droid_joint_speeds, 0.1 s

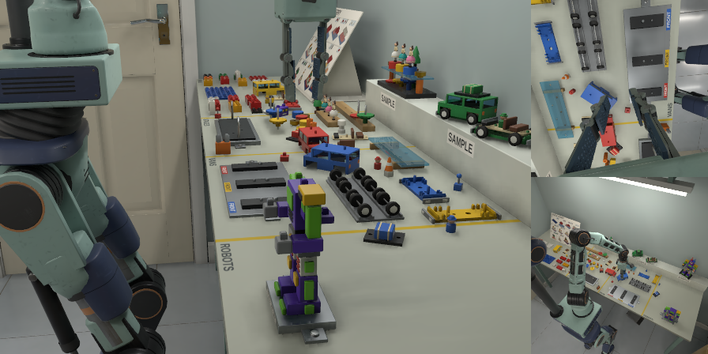R joints -23 30 -42 117 28 44 45, 444 -87 168, -1 -1 -100, -99 -16 1, 39. Torso joints 403. Base. Camera 229 -1120 349, 13 94 -32, 99 -14 -1

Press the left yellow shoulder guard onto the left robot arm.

[-0.31, 0.07, 0.42, -0.17, -0.20, -0.02, -0.35, 0.72, 0.000, 0.000, 0.000, 0.00]
